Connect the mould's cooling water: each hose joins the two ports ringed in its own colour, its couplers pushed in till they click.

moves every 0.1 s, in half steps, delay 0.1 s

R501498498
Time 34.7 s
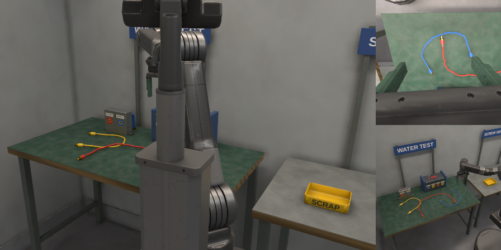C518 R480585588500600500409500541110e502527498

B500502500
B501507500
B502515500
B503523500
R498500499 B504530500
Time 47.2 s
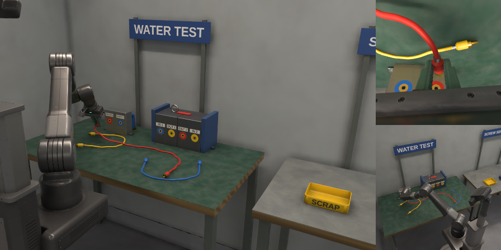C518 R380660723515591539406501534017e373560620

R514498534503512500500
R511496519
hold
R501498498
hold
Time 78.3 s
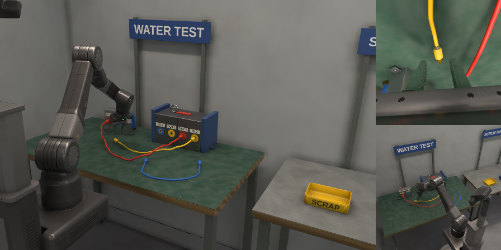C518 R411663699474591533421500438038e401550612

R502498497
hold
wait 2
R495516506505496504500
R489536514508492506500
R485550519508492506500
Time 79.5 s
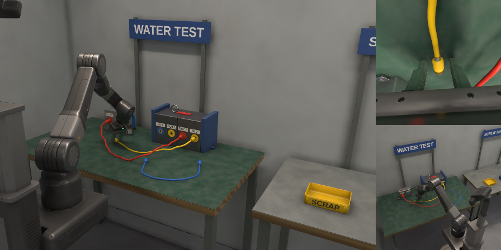C518 R407676704468587537425500434038e403559620

hold
R501498498500500500462
hold
hold
hold
hold
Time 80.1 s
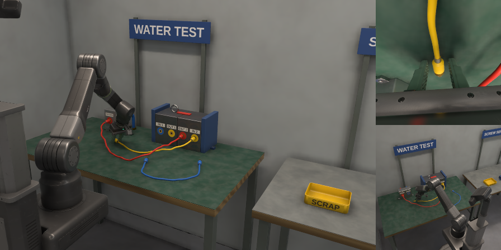C518 R407677705468587537425500434023e403559621

hold
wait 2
R511472493
R525446487500502500500
R551434477500514500500
R573440468500528500500
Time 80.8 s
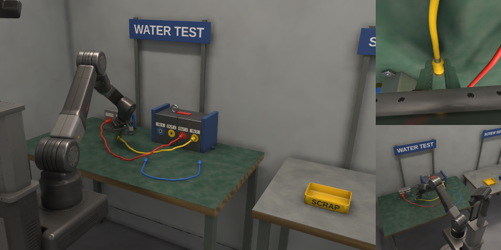C518 R410670703469587537424500435017e404556618

R589456463498544499500
R599470461496556499500
R602484457496562499500
R603490456497564498500
R603494456497564498500
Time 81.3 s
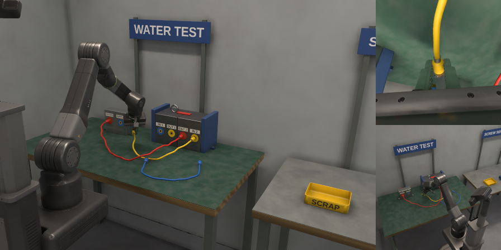C518 R435661693488588545403499476017e410546607

R603494456497564498500
R603496456497564500500
R604498457497562500500
R605498463497552500500
R599500473497540500500
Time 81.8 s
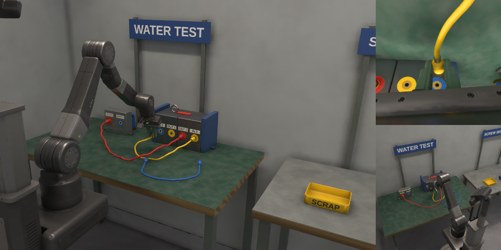C518 R463660682514590542406499533017e415544602

R578502495498524499500
R549502512498510499500
R522500514
hold
hold
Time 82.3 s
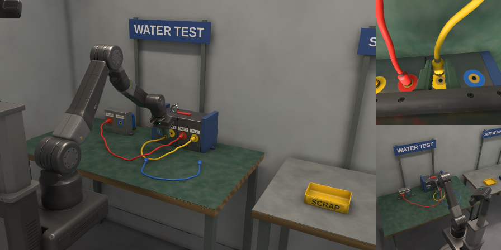C518 R478661682520590538412500547017e423548604

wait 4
R498500499
hold
hold
R497498498
hold
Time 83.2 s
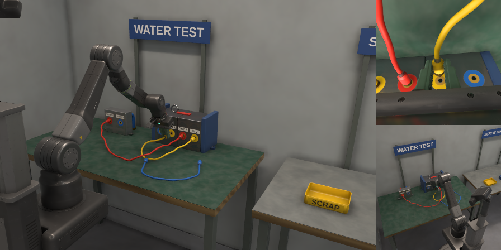C518 R478661682520590538412500547017e423548604

R502496504500502500500
R506496512
R508498516
R509498515
R507498513
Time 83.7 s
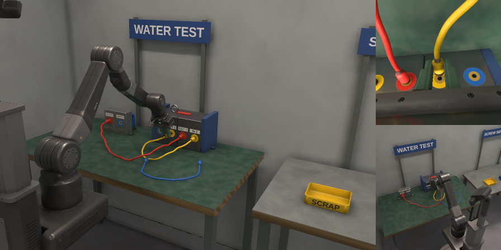C518 R479661684520590538412500547017e423549606

R507498513
R508498516
R511498519
R513498525
R515498529501500498500
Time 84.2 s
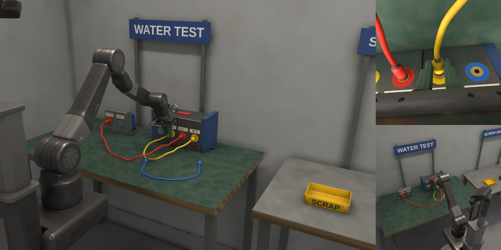C518 R481661688520591537412500548017e424552608

R517498531
R513498525
R513498525
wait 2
R504498508
R496498495
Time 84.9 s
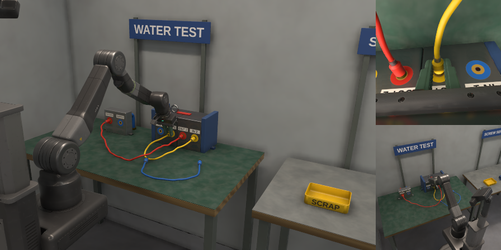C518 R482661690519592535412500548017e425554610

R493498492
hold
hold
R498498496500500500513
R497498498500500500521
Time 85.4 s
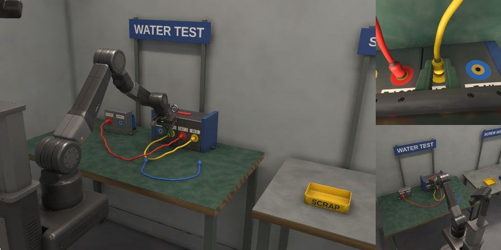C518 R482661690521590537412500548017e424552609

R497498498
R497498498
hold
hold
hold
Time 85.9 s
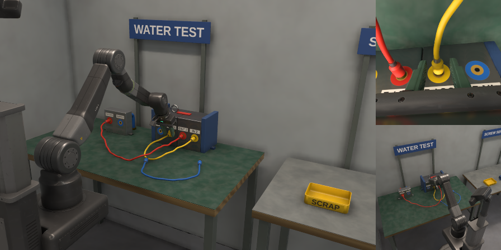C518 R481661689521590537412500548038e424552608

R493474487
R485450471
R473442444502496501500
R465456422499492502500
R458470407499486502500
R455484402500480500500
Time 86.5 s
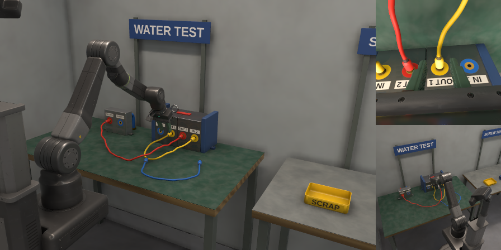C518 R477651679519590538411500545038e420542598

R453496400500476500500
R453504400499472502500
R455514402499472502500
R455522404498472499500
R457536408498476499500
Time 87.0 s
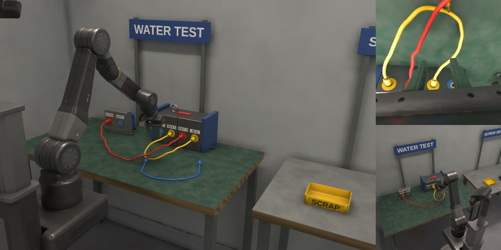C518 R465651652510590542403500524038e415530581

R461548416499482502500
R470550434499490502500
R479544456500494500500
R490526477
hold
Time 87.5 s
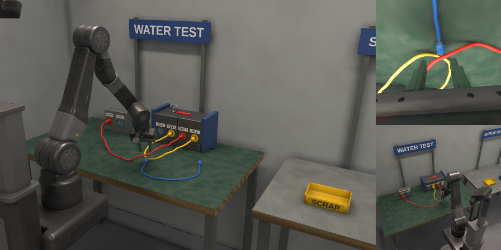C518 R456662633504590543401500510038e417529577

R498500499
hold
R498502499
R497516500498498499500
R498534503498496499500
